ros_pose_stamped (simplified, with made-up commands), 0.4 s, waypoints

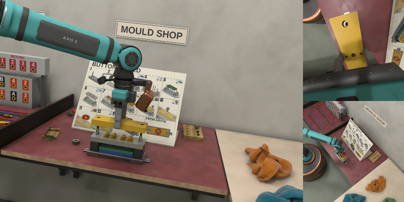R 569 -326 130, 0 0 -100, 94 33 0, 58. Base. Camera -194 -816 444, 87 43 -24, 47 -88 11
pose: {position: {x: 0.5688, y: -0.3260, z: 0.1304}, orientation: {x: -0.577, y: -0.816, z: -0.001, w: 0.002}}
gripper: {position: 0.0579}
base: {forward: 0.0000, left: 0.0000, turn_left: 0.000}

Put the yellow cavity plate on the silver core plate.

pose: {position: {x: 0.5689, y: -0.3263, z: 0.1166}, orientation: {x: -0.577, y: -0.816, z: -0.001, w: 0.002}}
gripper: {position: 0.0479}
base: {forward: 0.0000, left: 0.0001, turn_left: 0.000}
